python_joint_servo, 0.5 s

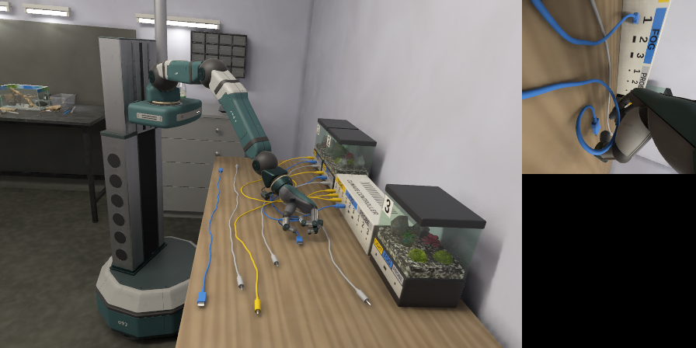R joints 31 76 59 -15 -64, 738 -432 23, 21 -76 -62, 96 26 0, 15, tips 17 25 106, 17 68 107, 6 43 74. Torso joints 659. Base. Camera 833 -1240 491, -25 90 -35, 95 29 8
arm.servo_j([0.538, 1.323, 1.035, -0.269, -1.124])
arm.gripper.move(0.015)
arm.move_thumb(0.017, 0.025, 0.106)
arm.move_index(0.017, 0.068, 0.107)
arm.move_middle(0.006, 0.043, 0.074)
torso.move(0.659)
base.move(0.000, 0.000, 0.000)

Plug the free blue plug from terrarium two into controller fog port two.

arm.servo_j([0.544, 1.387, 0.978, -0.278, -1.124])
arm.gripper.move(0.014)
arm.move_thumb(0.017, 0.026, 0.106)
arm.move_index(0.018, 0.068, 0.108)
